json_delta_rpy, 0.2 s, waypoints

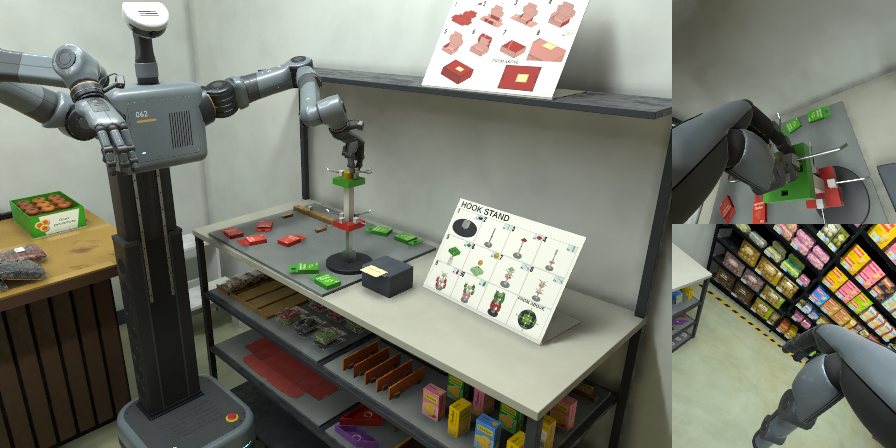R 523 -303 521, 0 0 -100, 100 0 0, 96, tips 17 -13 122, 29 106 123, 6 107 125, -18 107 121. L 463 453 356, 2 -1 -100, 33 -94 2, 2, tips 17 -32 124, 24 -56 125, 6 -45 64, -14 -43 57. Base. Camera 1685 -735 806, -69 63 -35, 67 74 -1

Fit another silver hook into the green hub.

{"right": {"position": {"x": 1.7, "y": -0.5, "z": -0.9}, "rotation": {"roll": 0.0, "pitch": 0.1, "yaw": 0.0}}, "left": {"position": {"x": 1.6, "y": 0.0, "z": -2.6}, "rotation": {"roll": 0.0, "pitch": 0.0, "yaw": 0.1}, "grip": 0.01, "thumb": {"thumb_x": 3.6, "thumb_y": -15.9, "thumb_z": -4.9}, "index": {"index_x": -1.0, "index_y": 15.6, "index_z": -6.3}, "middle": {"middle_x": 0.0, "middle_y": 0.4, "middle_z": 0.3}, "ring": {"ring_x": 0.1, "ring_y": 0.0, "ring_z": -0.1}}}
